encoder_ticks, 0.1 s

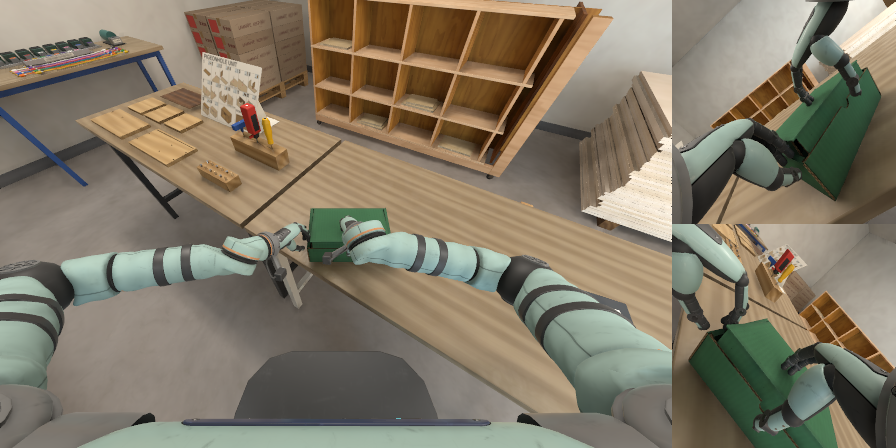R joints 48 30 -62 114 44 -104 104, 440 -28 102, 14 2 -99, 98 15 14, 65, tips 13 0 104, 18 77 105, 3 79 105. L joints 45 57 -72 117 14 -42 91, 442 91 83, 23 -32 -92, -83 42 -36, 14, tips 13 -26 105, 18 -53 105, 3 -52 106. Torso joints 336. Base. Head 0 49. Camera 90 1 610, 62 0 -78, 0 -100 0
2592,2395,1337,3347,2554,869,3232,65,13,0,104,18,77,105,3,79,105,2562,2691,1226,3381,2204,1566,3085,14,13,-26,105,18,-53,105,3,-52,106,336,0,0,2048,2049,2605

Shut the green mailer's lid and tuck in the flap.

2580,2401,1336,3349,2569,871,3228,69,13,-2,104,17,78,105,3,80,105,2563,2683,1218,3368,2210,1566,3082,10,13,-26,105,18,-45,104,3,-52,106,335,0,0,2048,2049,2605
